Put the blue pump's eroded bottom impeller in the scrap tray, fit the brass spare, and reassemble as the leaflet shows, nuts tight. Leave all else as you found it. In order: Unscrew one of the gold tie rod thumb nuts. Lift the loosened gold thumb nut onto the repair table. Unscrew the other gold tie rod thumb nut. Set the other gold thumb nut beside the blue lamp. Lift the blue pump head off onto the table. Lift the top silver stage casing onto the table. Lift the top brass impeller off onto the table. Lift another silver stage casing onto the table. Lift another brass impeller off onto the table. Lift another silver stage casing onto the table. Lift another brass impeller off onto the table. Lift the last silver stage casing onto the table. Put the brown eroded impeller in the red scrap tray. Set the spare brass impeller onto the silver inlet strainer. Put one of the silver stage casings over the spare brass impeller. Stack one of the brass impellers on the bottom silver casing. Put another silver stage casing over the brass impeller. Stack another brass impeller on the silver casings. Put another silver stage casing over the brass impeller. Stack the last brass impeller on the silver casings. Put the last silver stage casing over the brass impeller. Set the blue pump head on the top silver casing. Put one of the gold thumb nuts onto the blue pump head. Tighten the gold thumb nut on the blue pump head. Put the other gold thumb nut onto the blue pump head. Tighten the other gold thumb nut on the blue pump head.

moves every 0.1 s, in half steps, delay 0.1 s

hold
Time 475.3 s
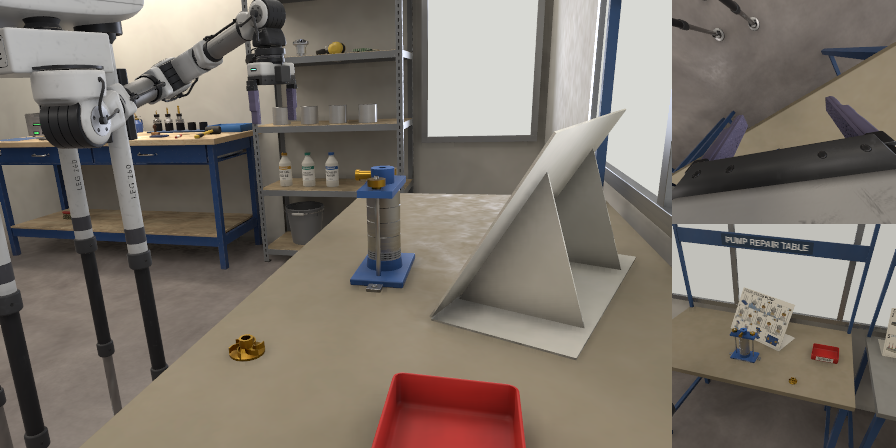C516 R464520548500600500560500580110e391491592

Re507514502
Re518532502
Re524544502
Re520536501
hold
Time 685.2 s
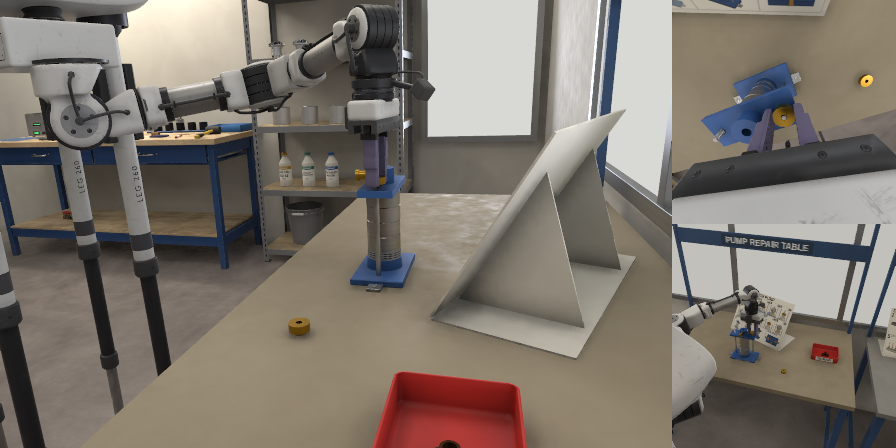C516 R515540447500600500457500410028e464499520

hold
R500504500500500500510
R500504500500500500508
hold
hold
R501498502500474500500
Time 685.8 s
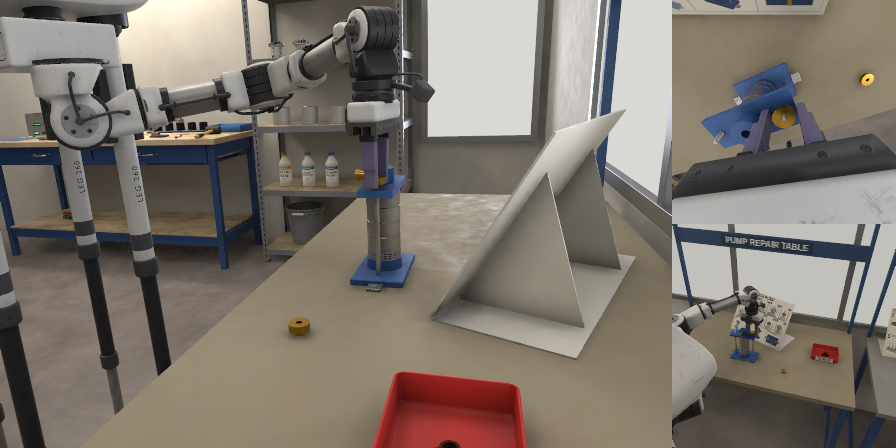C516 R515541447500600500457500410036e464499520

R501498502500430500500
R500500500498400501500e499492503
R500500500500392500500
R500498500500390500500e498488501
R499500498500390500500
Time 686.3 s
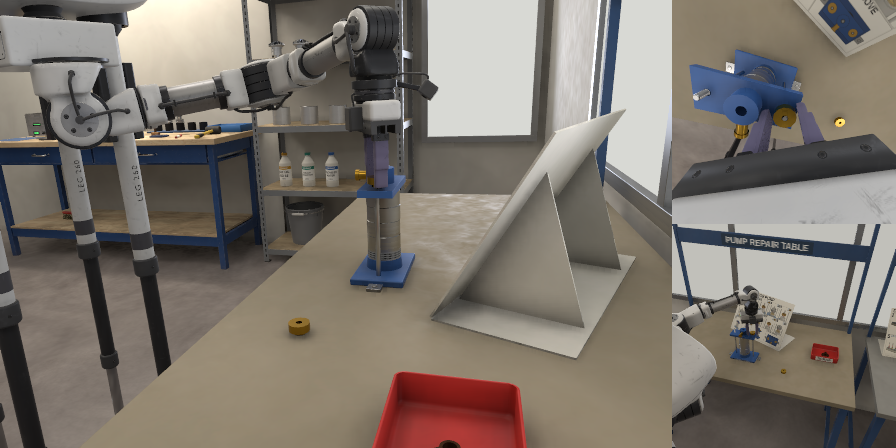C516 R515541447500600500541500409036e464497520

R500500500500390500500e498490501
R500500500500390500500
R500500500500390500500e496486501
R500500500499390503500
R500498500499390503500e497486499
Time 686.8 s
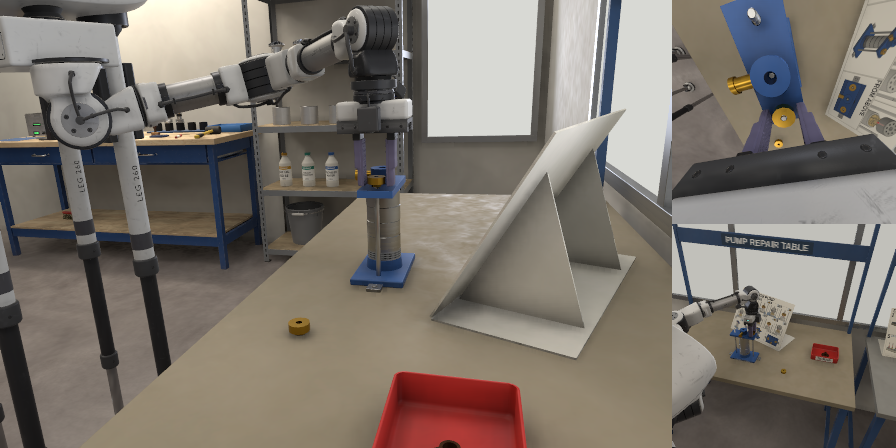C516 R515541447500600500599500489036e463495520

R500500500500390500500
R500500500500390500500e497484499
R500500500500390500500
R500500500500388500500
R499500498498390501500e497486499
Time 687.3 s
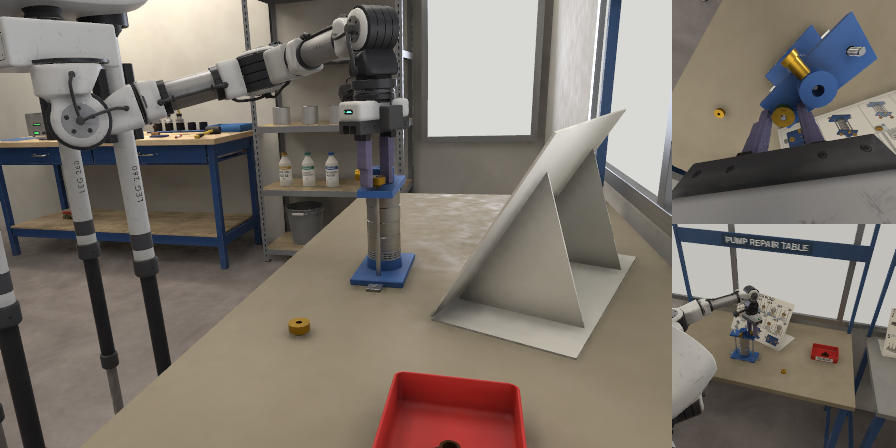C516 R515541447500600501559499581036e462491520

R500500500499390503500
R500498500501390502500e497482497
R499500498500390500500
R499500498500390500500e496484500
R500500500498390501500
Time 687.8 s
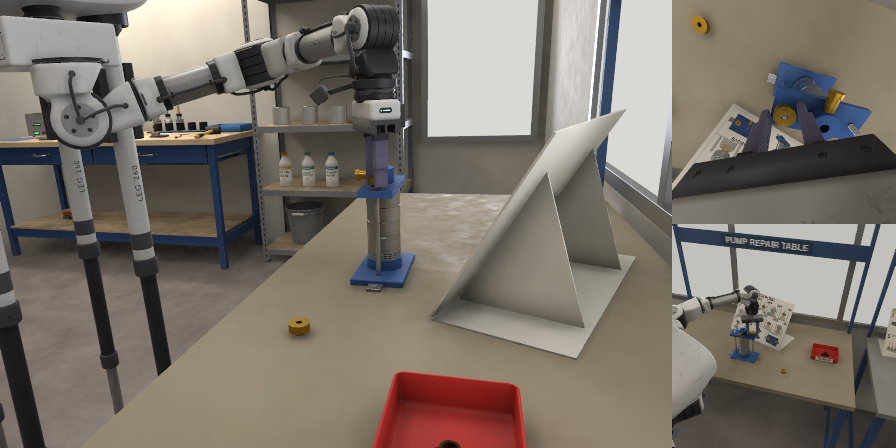C516 R515541447500600500460500592036e461487520

R500498500498390501500e495478498
R500500500501390502500
R500500500501390502500e494478496
R500500500500414500500
R501500502500458500500
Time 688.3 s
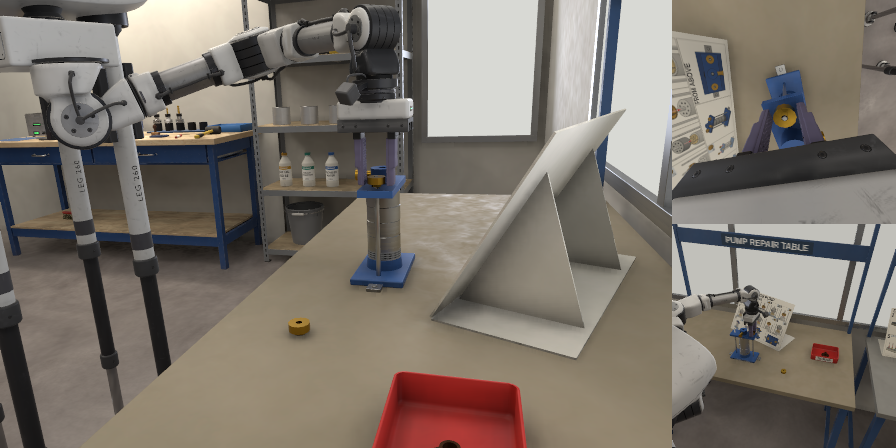C516 R515541447500600500402500518036e460482519

hold
hold
R499500498500500500483
hold
hold
hold
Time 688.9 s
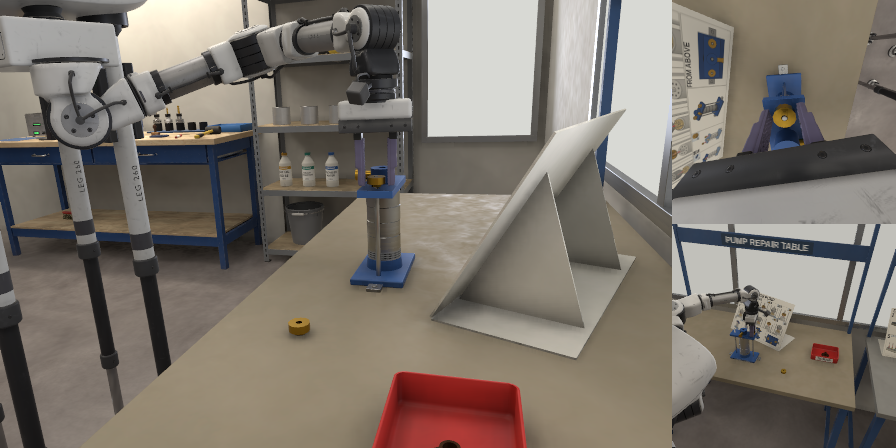C516 R515541447499600500401499514036e460482519

hold
hold
hold
hold
R501500502499526498500
R501500502499570498500e503512503
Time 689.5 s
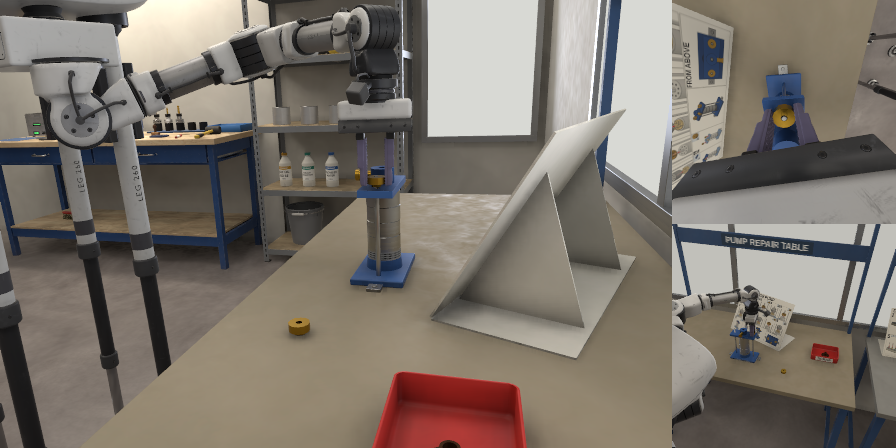C516 R515541447500600500401500516028e460482519

R501500502500600500500
R501500502499610498500e505518502
R503500501499610498500
R503500501499610498500e505518502
R503500501499610498500
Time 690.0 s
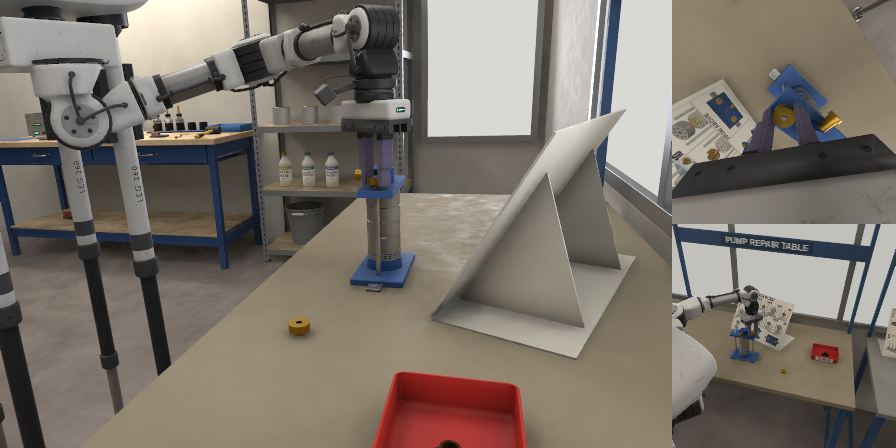C516 R515541447499600500455499590028e462487520

R503500501499610498500e504514500
R503500501499610498500
R502500499499610498500e503512501
R502500499499610498500
R502500499499610498500e503512501
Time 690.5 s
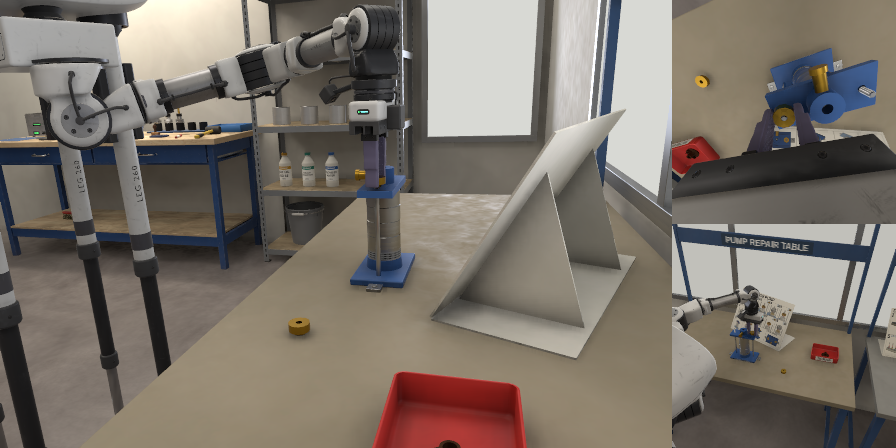C516 R515541447499600501555500584028e463492520

R502500499497610499500
R502500499497612499500e501514504
R502500499499612498500
R501500497499610498500e501508502
R501500497499610498500
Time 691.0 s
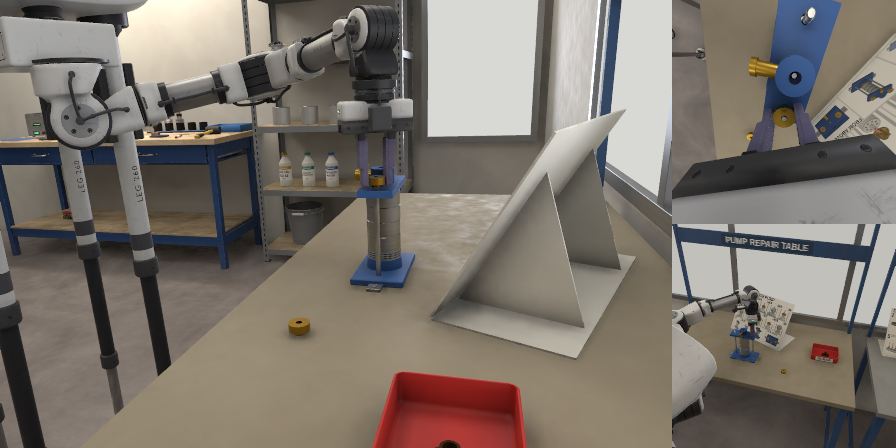C516 R515541447500600501600500494028e463495520

R501500497499610498500e501510502
R499500498497610499500
R499500498497610499500e500508504
R499500498499612498500
R500500500499612498500e501508502
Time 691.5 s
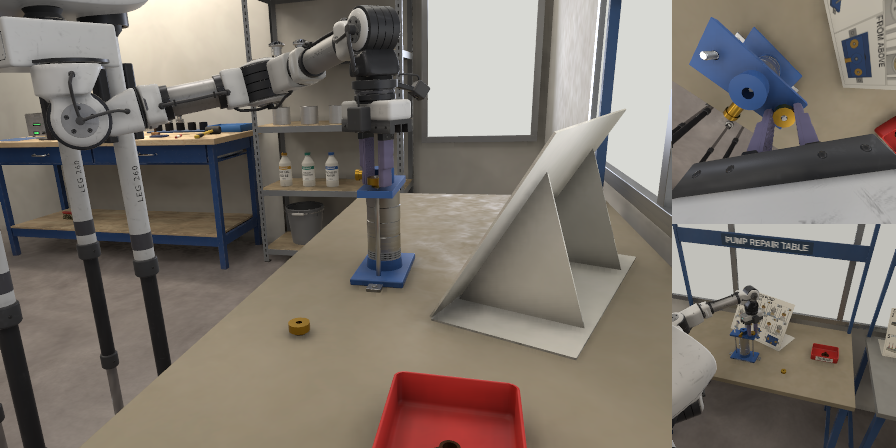C516 R515541447500600500545500411028e464498520

R500500500498610501500
R498500501498610501500e501508502
R498500501499610498500
R498500501499610498500e501506502
R498500501500586500500
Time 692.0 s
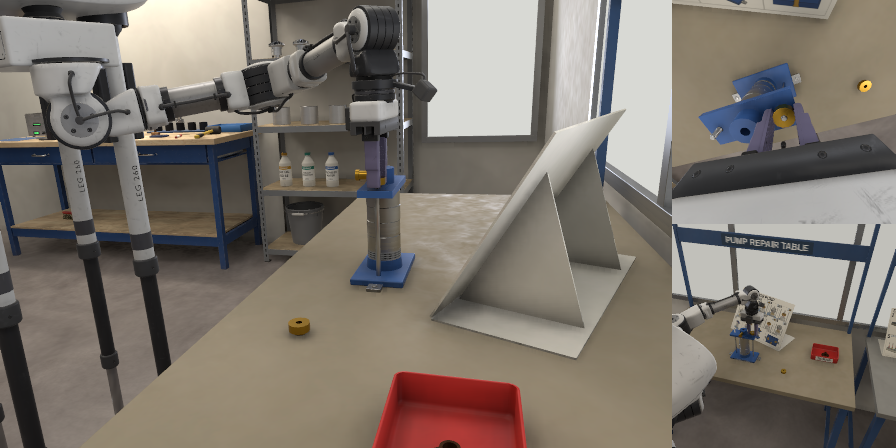C516 R515541447501600500445500416028e464500520

R499500503500542500500
hold
hold
R499500503500498500510
R499500503500498500508
hold
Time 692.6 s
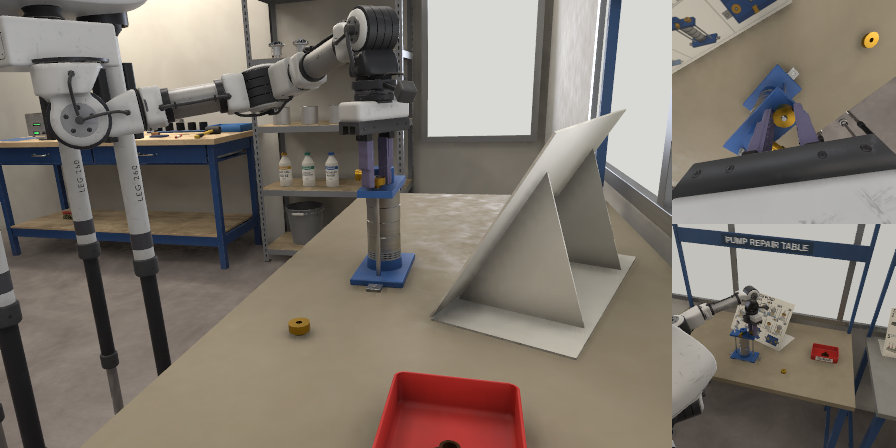C516 R515541447500600500424500436028e464500520

hold
hold
hold
R502500499500492500500
R500500500501454502500e498496501
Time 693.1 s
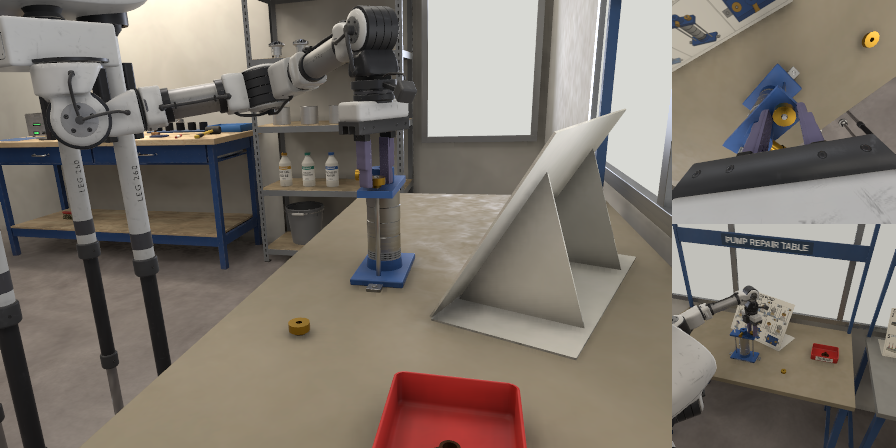C516 R515541447500600500425500434036e464500520

R500500500499412503500
R500500500500394500500e497492503
R500500500500390500500
R500500500500390500500e497490503
R500500500500390500500
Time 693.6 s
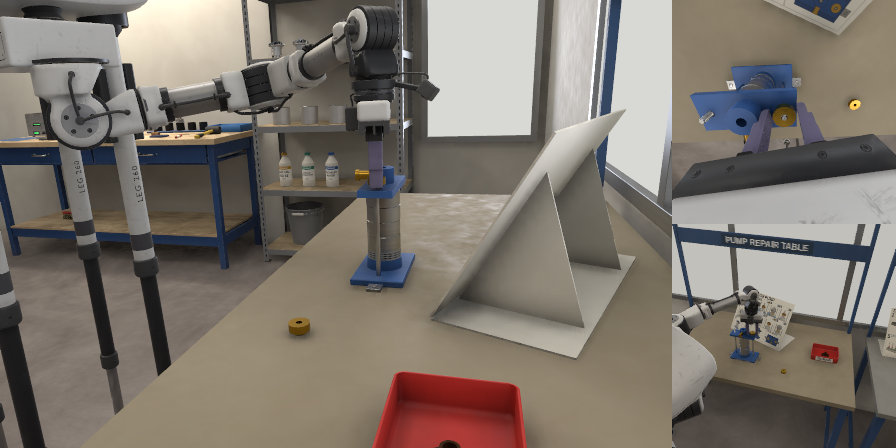C516 R515541447500600500510500401036e464498520

R500498500501390502500e499490498
R500500500501388502500
R500500500500388500500e498488501
R500500500500390500500
R500498500500390500500e496486501
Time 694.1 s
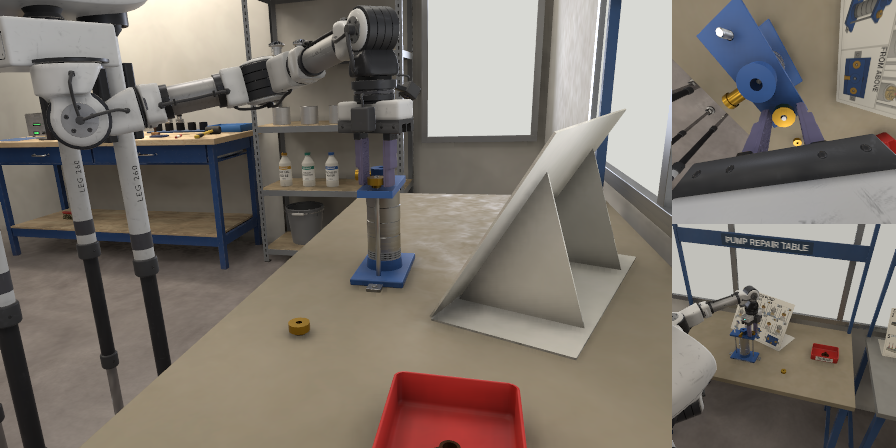C516 R515541447500600500591500459036e463496520

R499500498500390500500
R500500500500390500500e499490498
R500500500498390501500e499486498
R500500500498390501500
R500500500501390502500e496484500
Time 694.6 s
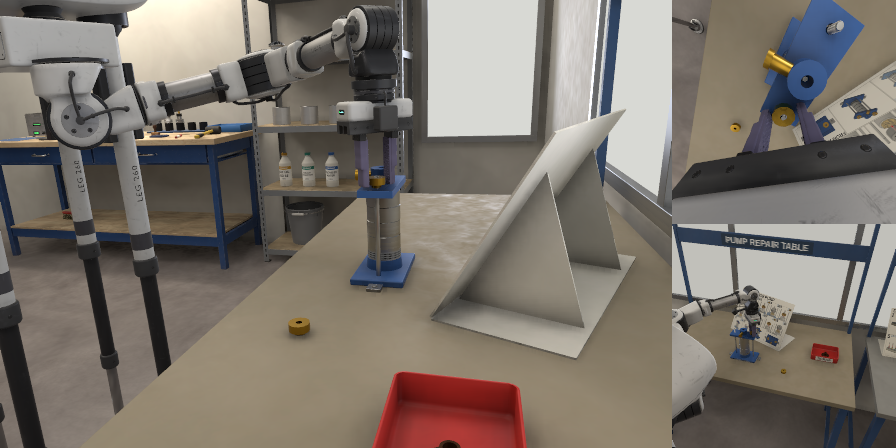C516 R515541447501600500581500558036e463493521

R500500500501390502500
R500498500500390500500e497486499
R500500500498390501500
R500500500498390501500e497486499
R500500500501390502500
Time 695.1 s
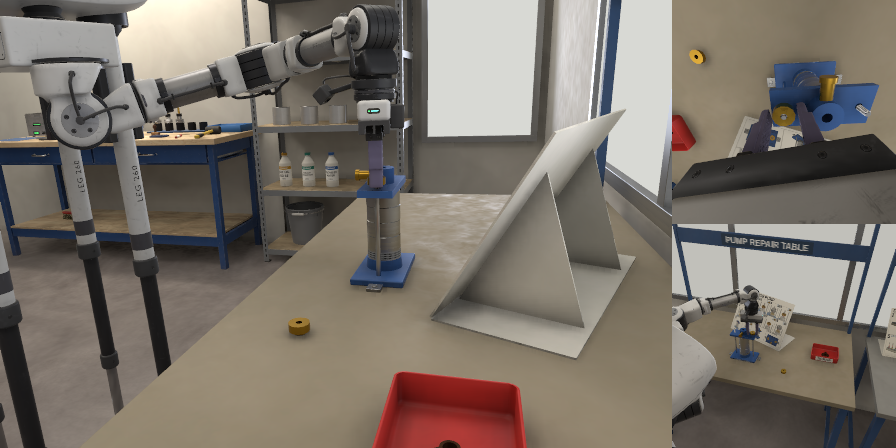C516 R515541447500600500490500600036e462489520

R499498498501390502500e495480498
R499500498500390500500
R500500500500398500500e494480500
R500500500500436500500
R500500500500476500500
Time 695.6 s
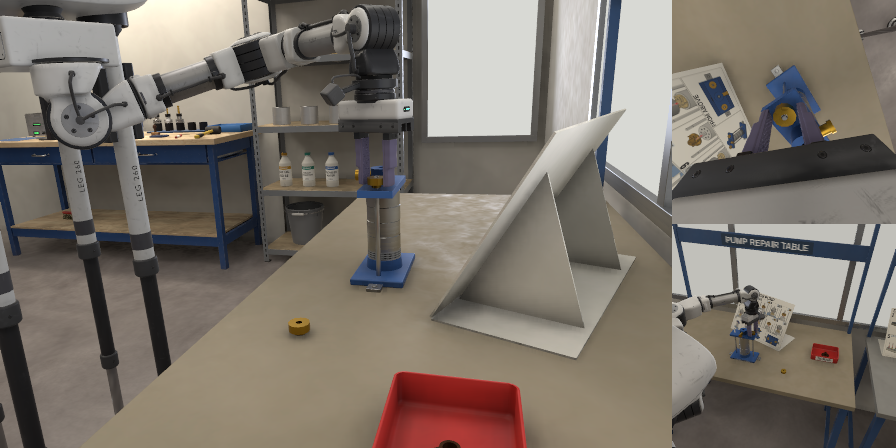C516 R515541447500600500416500554036e461484519

hold
R500500500500500500483
hold
hold
hold
hold
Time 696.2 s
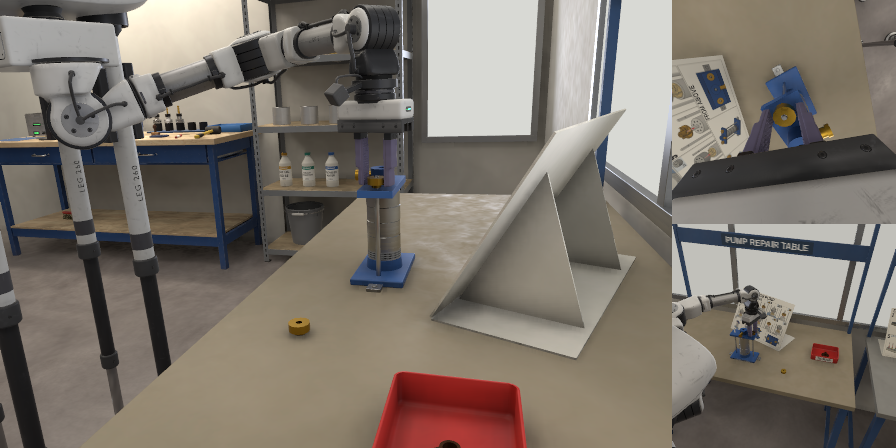C516 R515541447500600500415499553028e461484519

hold
R500498500498508501500
R500500500498548501500
R500500500499588498500e503514503
R500500500499606498500
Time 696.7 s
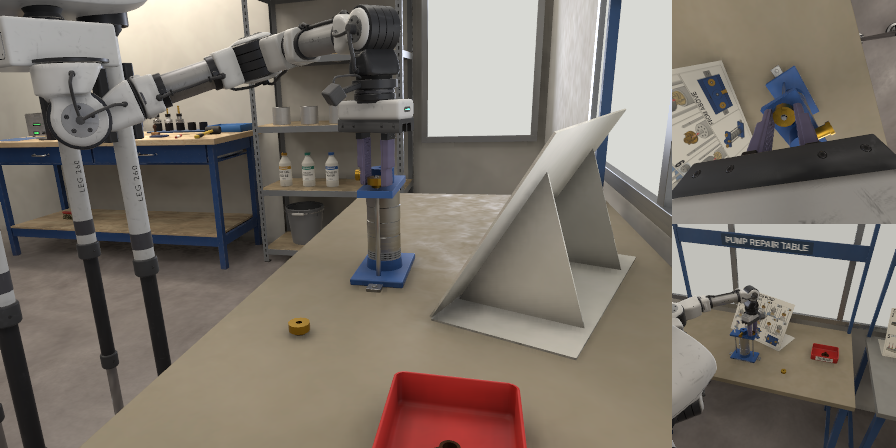C516 R515541447499600500430499572028e461486520

R502500499499610498500e504516500
R502500499499610498500
R502500499499610498500e504516500
R502500499499612498500
R502500499499612498500e503512501
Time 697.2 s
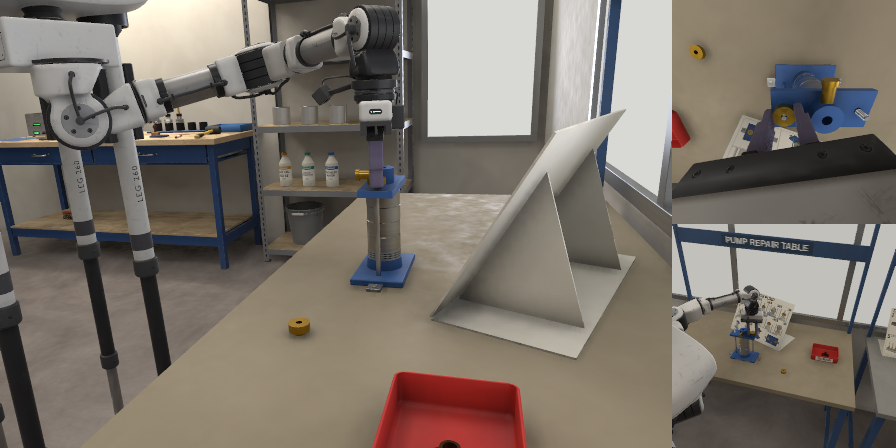C516 R515541447500600501527499596028e462491520

R502500499499610498500
R502500499499610498500e503512501
R502500499499610498500
R502500499499610498500e500508504
R502500499497610499500
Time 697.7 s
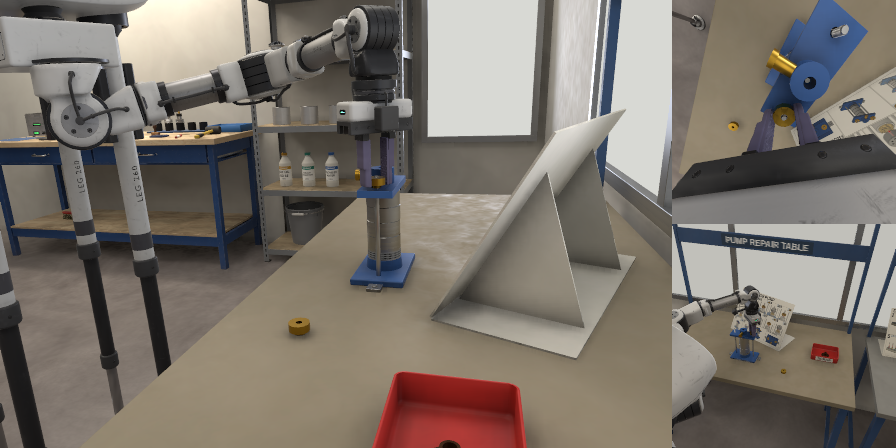C516 R515541447500600501597500525028e463494520

R502500499497610499500e503512501
R502500499499610498500
R500500500499610498500e501506502
R500500500499610498500
R500500500499612498500e501508502
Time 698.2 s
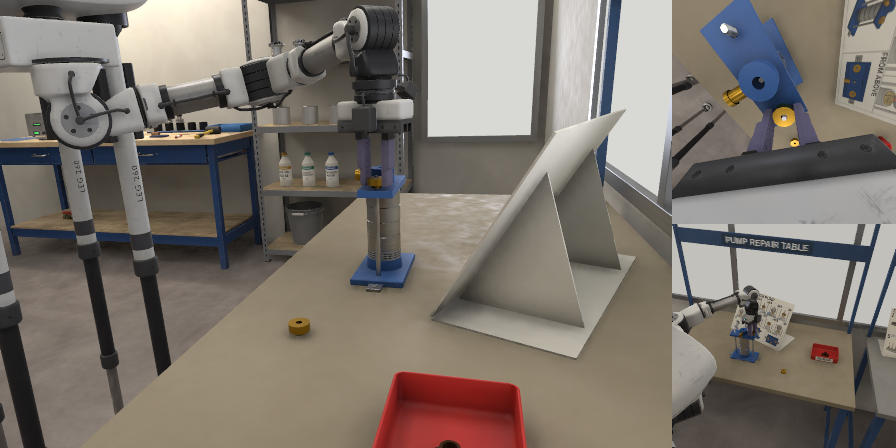C516 R515541447500600500571500429028e464497520

R500500500499612498500
R500500500499610498500e501508502
R500500500497610499500
R500500500497610499500e501506502
R500500500500610500500
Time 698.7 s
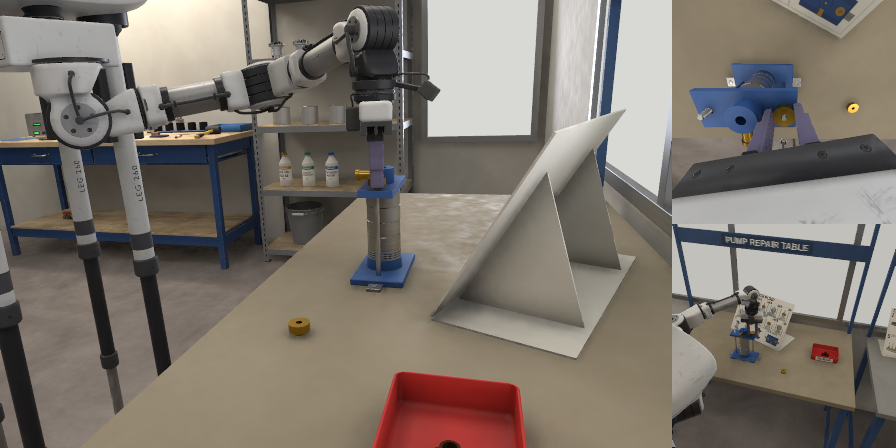C516 R515541447500600500474500403028e464499520

R500500500500602500500e500504500
R500500500500564500500
R501500502500524500500
hold
hold
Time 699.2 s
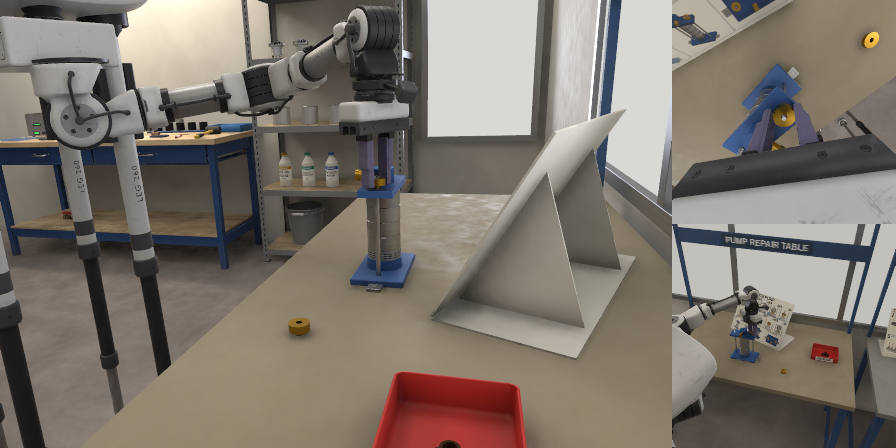C516 R515541447500600500424500436028e464500520

R500500500498498501510
R500500500500498500508
R500500500500500500500
R500500500
R500500500498492501500
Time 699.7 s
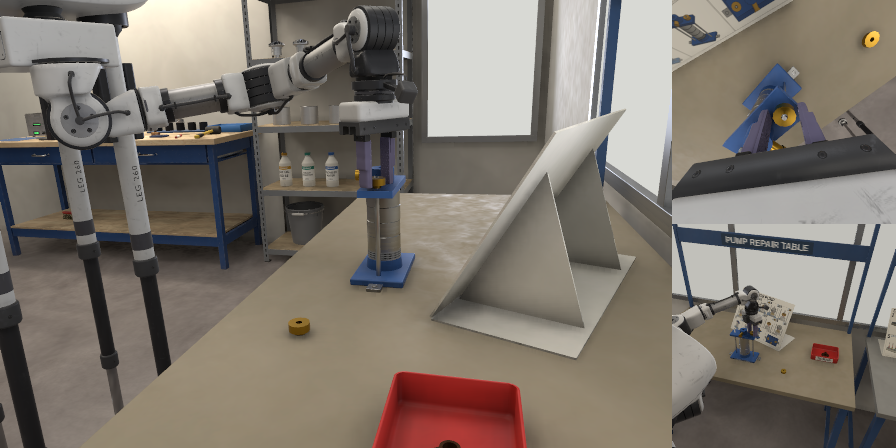C516 R515541447500600500424500435036e464500520

R500500500500454500500
R500500500500412500500e497490503
R499500498500394500500
R500500500500390500500
R500500500500390500500e497492503
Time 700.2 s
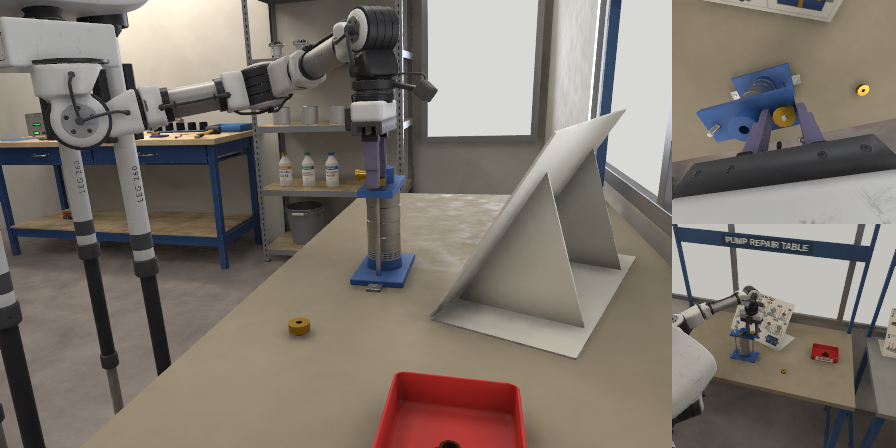C516 R515541447500600500489500401036e464499520

R501500502500390500500
R500498500501390502500e499490498
R500500500499390503500
R500500500500390500500e498488501
R500500500500388500500
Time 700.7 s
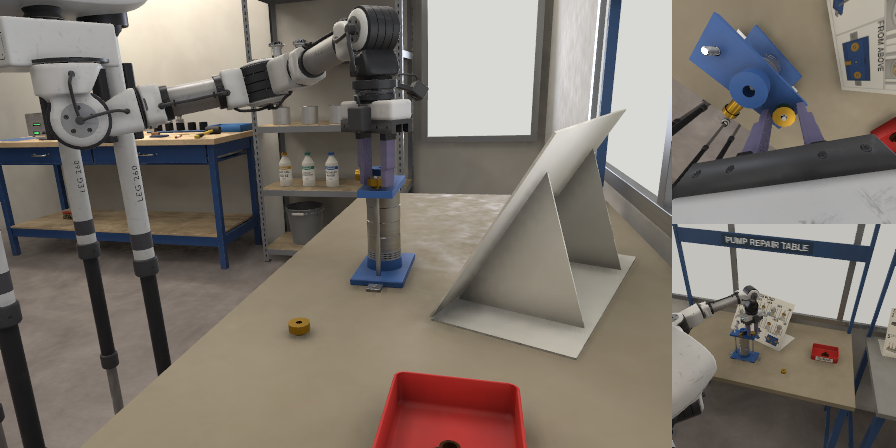C516 R515541447500600500581500441036e463497520

R500500500500388500500e499488498
R500500500500390500500
R500500500500390500500e496486501
R500500500499390503500
R500500500499390503500e497486499
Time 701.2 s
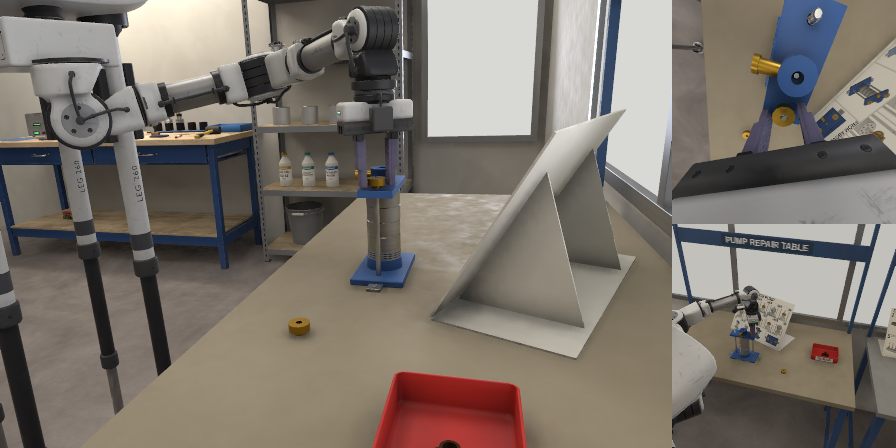C516 R515541447500600500591500540036e463494520

R499500498500390500500
R500498500500390500500e497486499
R500500500500390500500
R500500500501390502500e496484500
R499500498499390503500
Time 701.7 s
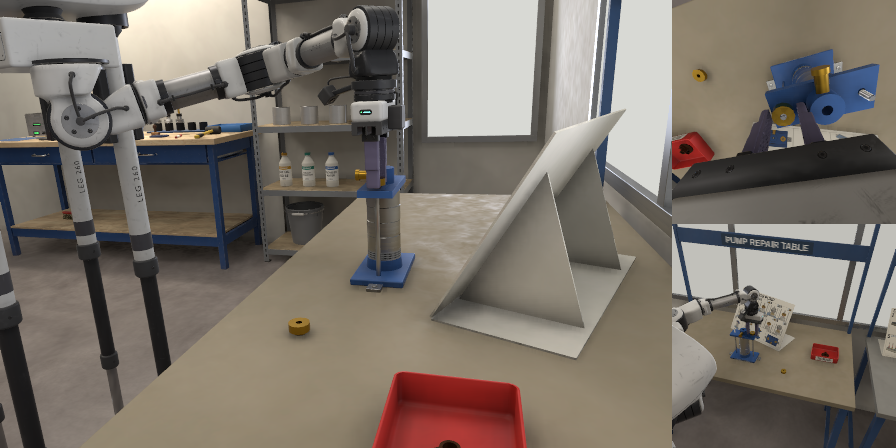C516 R515541447500600500511500599036e462490520

R500500500500390500500e496482500
R500500500500390500500
R500498500500390500500e496482500
R500500500498390501500
R500500500498390501500e494480500
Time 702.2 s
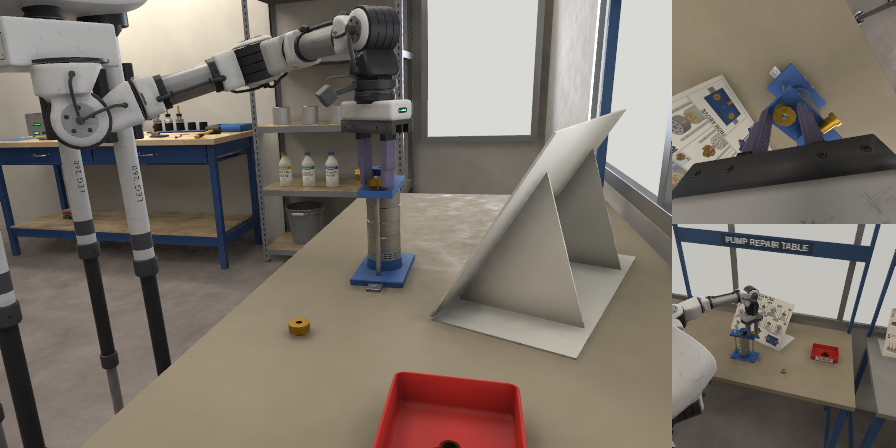C516 R515541447500600500420500560036e461486520

R500500500501396502500
R499500498500436500500
R500500500500478500500
hold
R500500500500500500483
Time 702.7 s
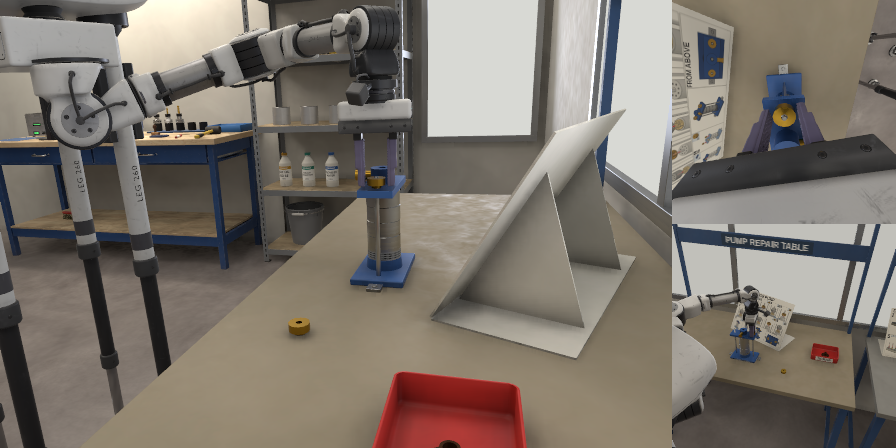C516 R515541447500600500401500514036e460483519

hold
hold
hold
hold
hold
R500500500500508500500
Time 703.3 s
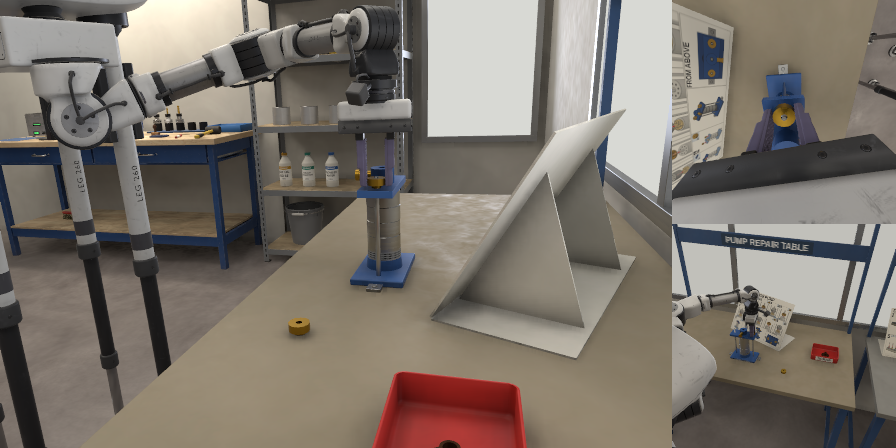C516 R515541447500600500401500514029e460483519

R500500500500548500500e501506502
R500500500500588500500
R500500500500606500500e503516503
R500500500499610498500
R502500499499610498500e503516503
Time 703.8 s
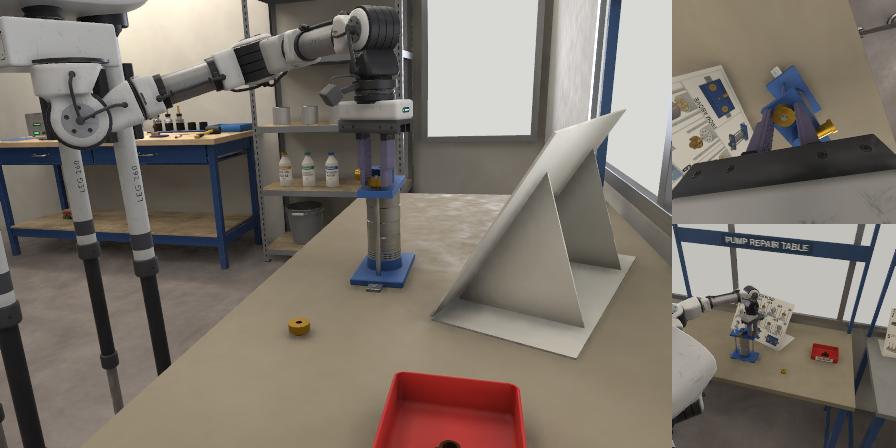C516 R515541447499600500438499578029e461487520

R502500499499610498500
R502500499499610498500e504516500
R502500499499610498500
R502500499499610498500e503512501
R502500499499612498500
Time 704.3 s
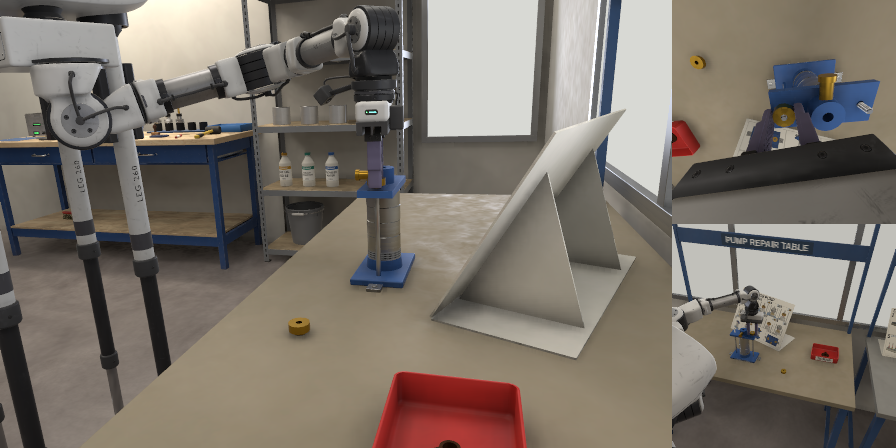C516 R515541447500600501536499593029e462491520

R502500499499612498500e503512501
R502500499499610498500
R502500499499610498500e504510499
R502500499499610498500
R502500499499610498500e501510502
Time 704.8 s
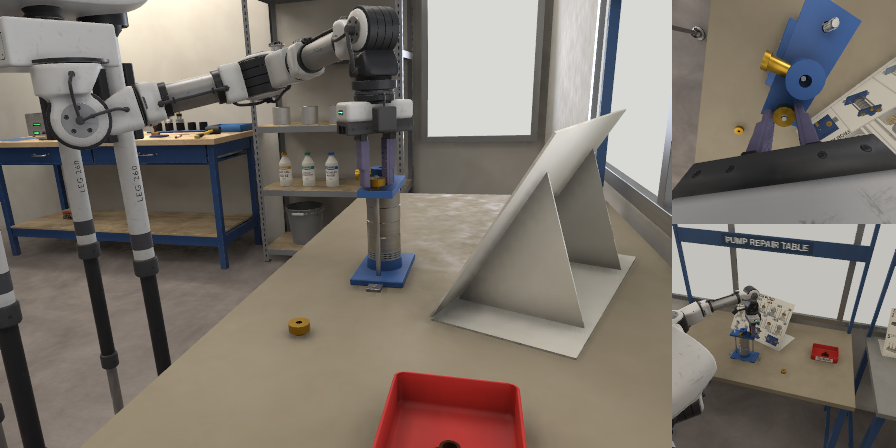C516 R515541447500600501599500515029e463495520

R502500499499610498500
R502500499499610498500e501508502
R500500500499610498500
R500502500499612498500e500508504
R500502500499612498500
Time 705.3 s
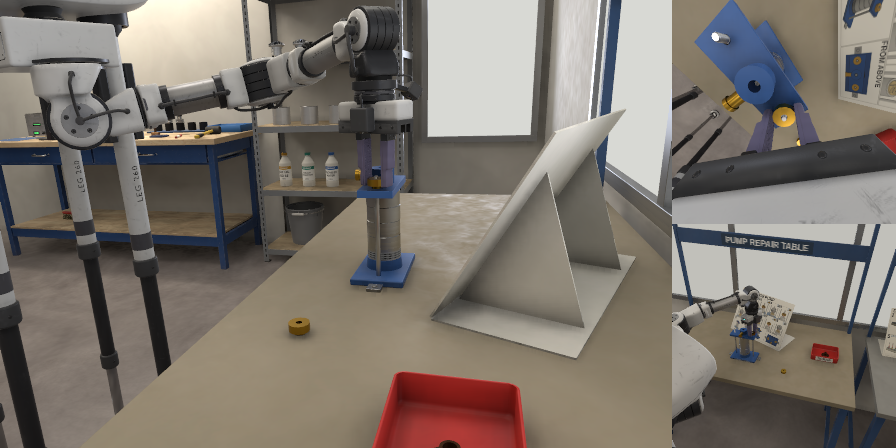C516 R515541447500600501562500422029e464497520

R500502500497610499500e500508504
R500502500498610501500
R500502500500610500500e499506503
R500502500500610500500
R500502500500610500500e502510499
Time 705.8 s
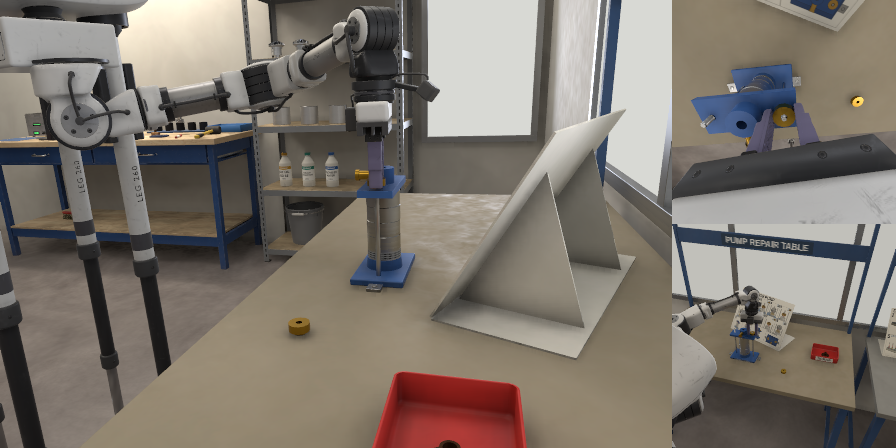C516 R515541447500600500464500407029e464499520

R500502500500602500500
R500502500500564500500
R501502502500524500500
hold
hold
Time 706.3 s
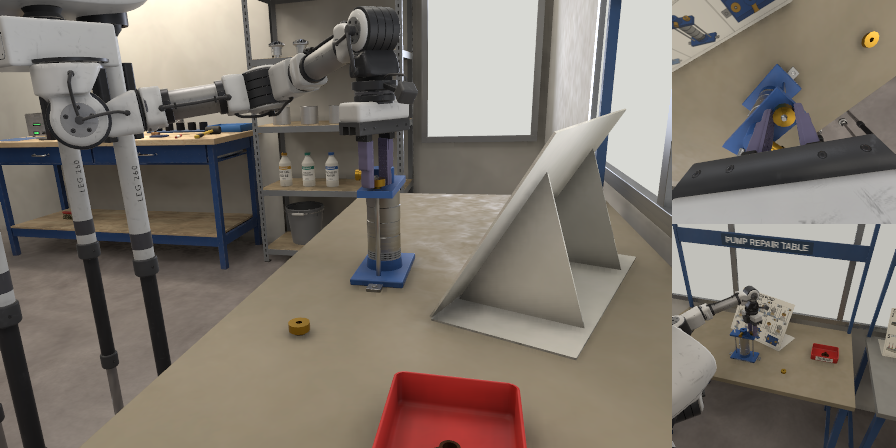C516 R515541447500600500424500435029e464501520

R501502502500498500510
R501502502500498500507
hold
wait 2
R500500500
R499498498500492500500
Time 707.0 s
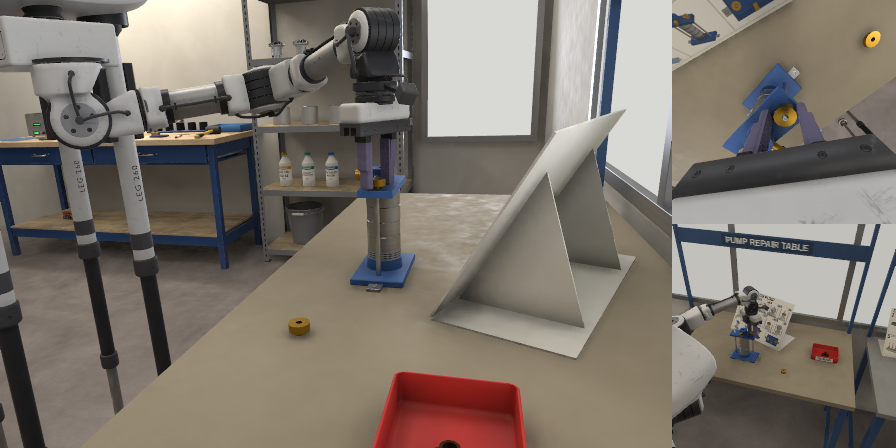C516 R515541447500600500424500435036e464501520

R499498498500454500500e498490501
R500500500500412500500
R500500500498394501500e499494503
R500500500498390501500
R500500500500390500500e497490503
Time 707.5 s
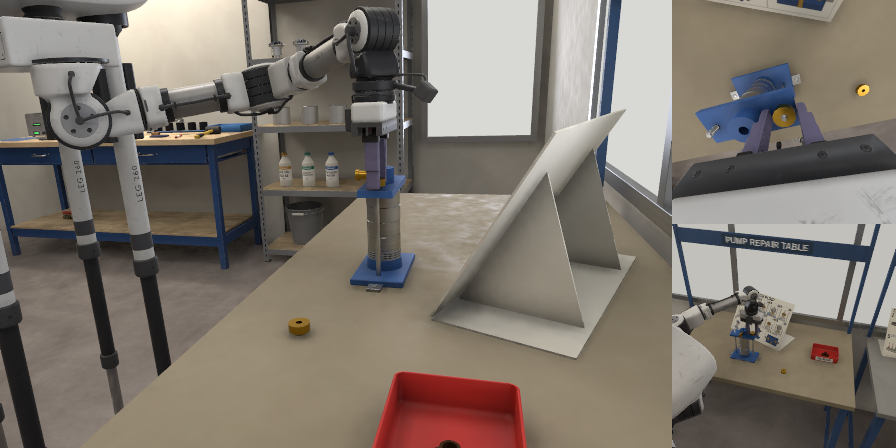C516 R515541447500600499489499401036e464500520

R500500500500390500500
R500500500501390502500e499488498
R500500500501390502500
R500500500500390500500e498490501
R500500500500390500500
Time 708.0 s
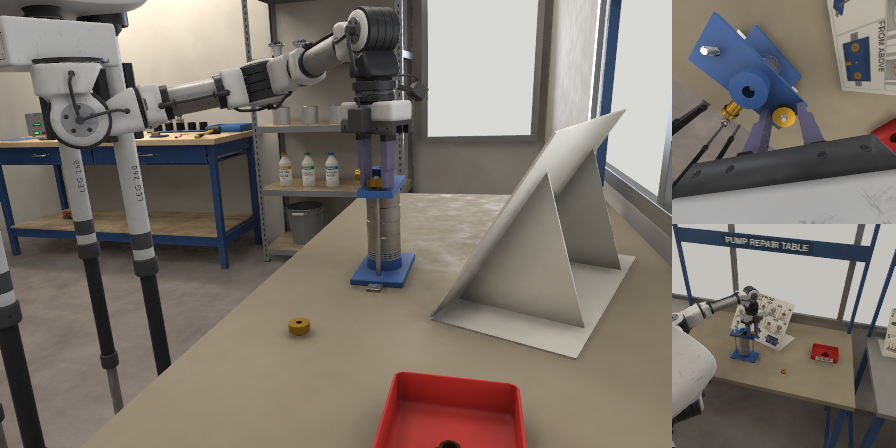C516 R515541447500600500581500441036e463497520

R500500500500390500500e499488498
R500500500500390500500
R500498500500388500500e496486501
R500500500499388503500
R500500500499390503500e496488501
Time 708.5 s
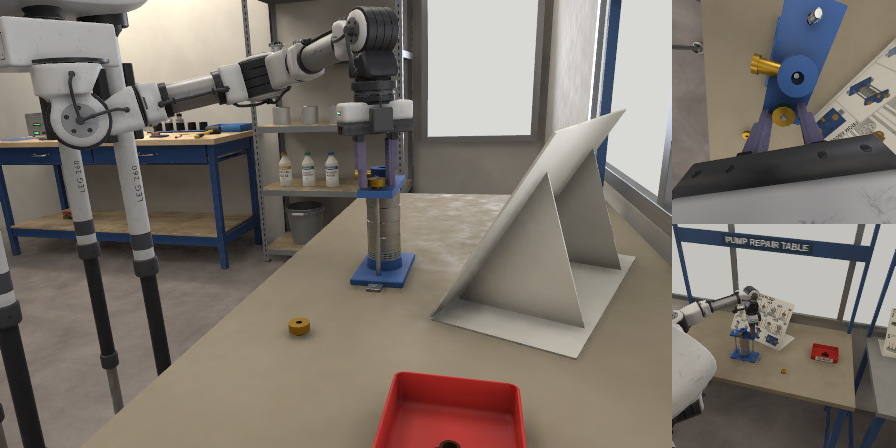C516 R515541447500600500591500541036e463494520

R500500500500390500500
R500498500500390500500e497486499
R499500498500390500500
R500500500501390502500e496482500
R500500500499390503500
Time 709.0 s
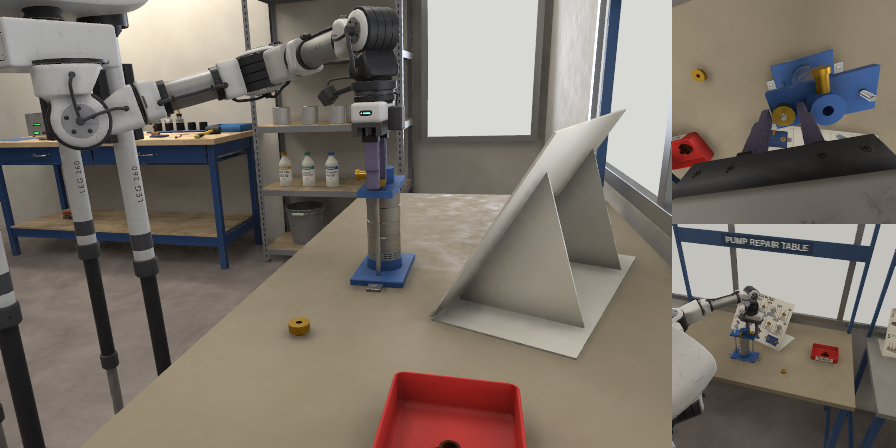C516 R515541447500600501511499599036e462490520

R500500500500390500500
R500502500500390500500e496484500
R499500498500390500500
R500498500500398500500e496484500
R500500500498436501500
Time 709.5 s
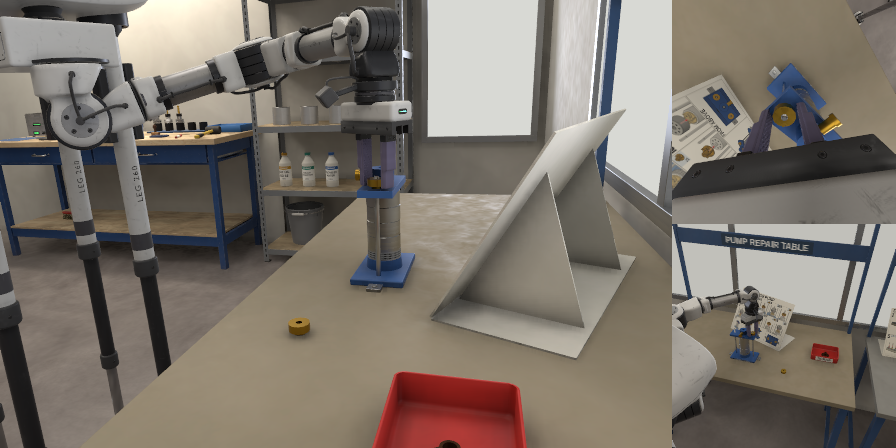C516 R515541447500600500421500561036e461486520

hold
hold
R500500500500500500483
hold
hold
hold
